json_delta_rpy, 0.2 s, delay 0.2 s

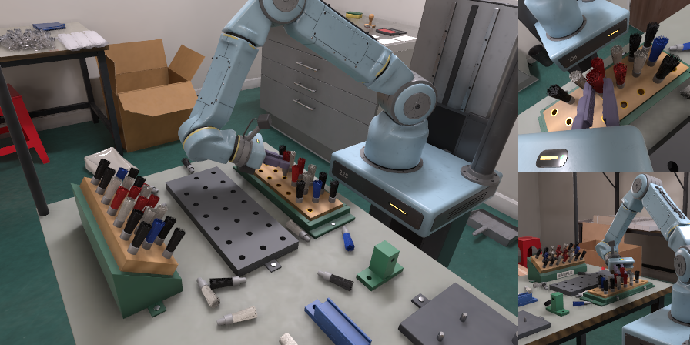R 409 -38 873, -82 47 -33, 49 87 2, 12. Base. Camera 879 525 1307, -49 -69 -53, -83 56 3

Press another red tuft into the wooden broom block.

{"arm": {"position": {"x": 0.0, "y": -1.0, "z": -7.1}, "grip": 0.00}}
